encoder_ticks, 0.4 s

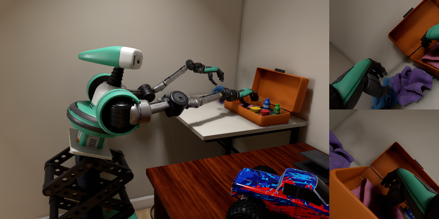R joints 106 -11 -54 11 6 -17 40, 916 -24 50, 70 -1 -71, 70 20 68, 27, tips 15 26 124, 21 67 125, 4 67 125, -13 68 122, -27 70 109. L joints 91 21 -28 68 28 -60 8, 831 207 130, 53 -1 -85, -84 15 -52, 30, tips 15 -24 125, 21 -69 125, 4 -69 125, -12 -70 122, -28 -71 109. Torso joints 95. Base. Camera -102 -1298 498, 33 89 -31, 94 -35 1
3252,1927,1429,2170,2111,1854,2503,27,15,26,124,21,67,125,4,67,125,-13,68,122,-27,70,109,3079,2285,1735,2820,2370,1366,2140,30,15,-24,125,21,-69,125,4,-69,125,-12,-70,122,-28,-71,109,95,0,0,2048

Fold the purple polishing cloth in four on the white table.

3254,1942,1445,2208,2149,1819,2454,27,15,26,124,21,68,125,4,67,125,-13,68,122,-27,70,109,3078,2286,1735,2823,2370,1365,2141,31,15,-24,125,21,-69,125,4,-69,125,-13,-69,122,-28,-71,109,95,0,0,2048
